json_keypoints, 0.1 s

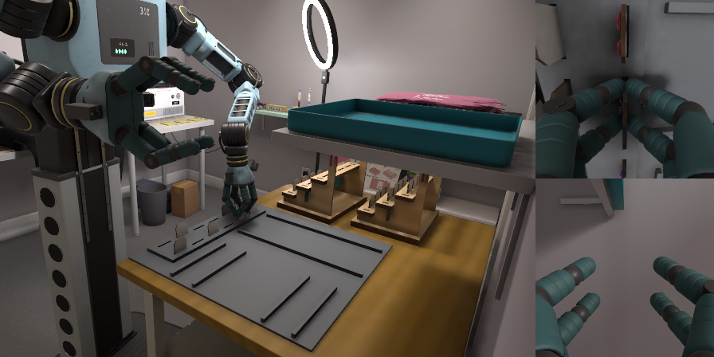R 552 -390 403, 99 14 -1, 1 0 100, 48, tips 18 -32 131, 19 32 131, -19 32 131, -19 -32 131. L 338 154 42, 12 -2 -99, 98 -18 12, 0, tips 19 7 130, 19 -7 130, -19 -7 130, -19 7 130. Base. Camera 785 -735 470, -36 88 -31, 92 40 5
{"right": {"points": [433.4, -406.5, 403.5, 552.0, -389.6, 368.9, 552.4, -389.8, 436.7], "thumb": [18.5, -32.1, 131.2], "index": [18.6, 32.0, 131.0], "middle": [-18.6, 32.0, 130.7], "ring": [-18.6, -31.6, 130.9]}, "left": {"points": [323.7, 157.1, 160.6, 347.9, 152.6, 42.7, 328.4, 156.2, 40.3], "thumb": [18.8, 7.2, 130.3], "index": [18.6, -6.7, 130.4], "middle": [-18.6, -7.5, 130.0], "ring": [-18.6, 7.0, 130.1]}, "base": [0.0, 0.0, 0.000]}

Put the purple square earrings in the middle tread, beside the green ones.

{"right": {"points": [433.1, -406.5, 403.7, 551.7, -389.5, 369.0, 552.2, -389.8, 437.0], "thumb": [18.5, -32.3, 131.3], "index": [18.6, 31.9, 131.0], "middle": [-18.6, 32.7, 130.7], "ring": [-18.6, -31.6, 131.0]}, "left": {"points": [323.3, 158.1, 173.3, 347.5, 153.5, 55.4, 328.0, 157.2, 53.0], "thumb": [18.6, -1.7, 126.1], "index": [18.6, 8.1, 122.4], "middle": [-18.6, 6.2, 123.0], "ring": [-18.6, -6.8, 123.0]}, "base": [0.1, -0.1, 0.000]}
